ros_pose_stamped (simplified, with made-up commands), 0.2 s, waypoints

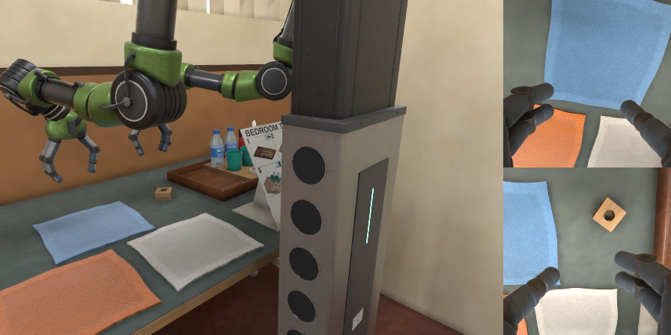R 494 53 192, 0 0 -100, -1 -100 0, 54, tips 0 -36 145, 12 35 147, -12 35 146. L 471 289 182, 0 0 -100, 3 -100 0, 66, tips 0 42 145, 12 -41 146, -12 -41 146. Base. Camera -397 556 448, 65 -69 -31, -73 -68 0
right_pose: {position: {x: 0.4941, y: 0.0534, z: 0.1924}, orientation: {x: -1.000, y: 0.007, z: -0.001, w: 0.000}}
right_gripper: {position: 0.0544}
right_thumb: {thumb_x: 0.0000, thumb_y: -0.0363, thumb_z: 0.1454}
right_index: {index_x: 0.0115, index_y: 0.0352, index_z: 0.1466}
right_middle: {middle_x: -0.0115, middle_y: 0.0353, middle_z: 0.1465}
left_pose: {position: {x: 0.4709, y: 0.2890, z: 0.1820}, orientation: {x: -1.000, y: -0.016, z: 0.000, w: 0.000}}
left_gripper: {position: 0.0662}
left_thumb: {thumb_x: 0.0000, thumb_y: 0.0425, thumb_z: 0.1452}
left_index: {index_x: 0.0115, index_y: -0.0409, index_z: 0.1465}
left_middle: {middle_x: -0.0115, middle_y: -0.0407, middle_z: 0.1464}
base: {forward: 0.0000, left: 0.0000, turn_left: 0.000}

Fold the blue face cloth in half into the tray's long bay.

right_pose: {position: {x: 0.4938, y: 0.0528, z: 0.1925}, orientation: {x: -1.000, y: 0.005, z: -0.001, w: 0.001}}
right_gripper: {position: 0.0547}
right_index: {index_x: 0.0115, index_y: 0.0358, index_z: 0.1466}
right_middle: {middle_x: -0.0115, middle_y: 0.0351, middle_z: 0.1465}
left_pose: {position: {x: 0.4707, y: 0.2885, z: 0.1822}, orientation: {x: -1.000, y: -0.016, z: 0.000, w: 0.001}}
left_gripper: {position: 0.0665}
left_thumb: {thumb_x: 0.0000, thumb_y: 0.0424, thumb_z: 0.1456}
left_index: {index_x: 0.0115, index_y: -0.0403, index_z: 0.1464}
left_middle: {middle_x: -0.0115, middle_y: -0.0401, middle_z: 0.1464}
base: {forward: -0.0001, left: 0.0524, turn_left: 0.009}
